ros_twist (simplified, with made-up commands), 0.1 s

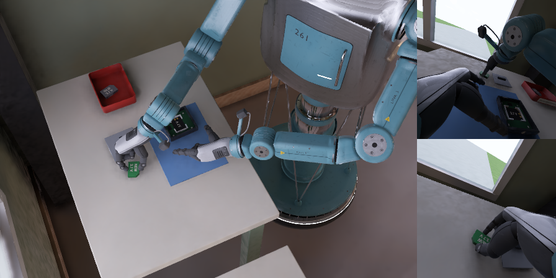R 624 -275 18, 19 15 -97, 62 -79 0, 15, tips 15 25 124, 15 66 125, 7 44 65. L 470 -177 48, -20 -86 -47, -98 22 3, 72, tips 16 12 123, 16 -106 124, 6 -44 74. Base. Camera 1101 369 1340, -43 -33 -84, -58 81 -2

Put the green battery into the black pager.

right_twist: {linear: {x: -0.001, y: 0.000, z: 0.092}, angular: {x: 0.00, y: 0.00, z: 0.00}}
right_gripper: {position: 0.000}
right_thumb: {thumb_x: 0.000, thumb_y: 0.000, thumb_z: 0.000}
right_index: {index_x: 0.000, index_y: 0.000, index_z: 0.000}
right_middle: {middle_x: 0.000, middle_y: 0.000, middle_z: 0.000}
left_twist: {linear: {x: 0.000, y: 0.000, z: 0.000}, angular: {x: 0.00, y: 0.00, z: 0.00}}
left_gripper: {position: 0.072}
left_thumb: {thumb_x: 0.000, thumb_y: 0.000, thumb_z: 0.000}
left_index: {index_x: 0.000, index_y: 0.000, index_z: 0.000}
left_middle: {middle_x: 0.000, middle_y: 0.000, middle_z: 0.000}
cmd_vel: {linear: {x: 0.000, y: 0.000}, angular: {z: 0.00}}
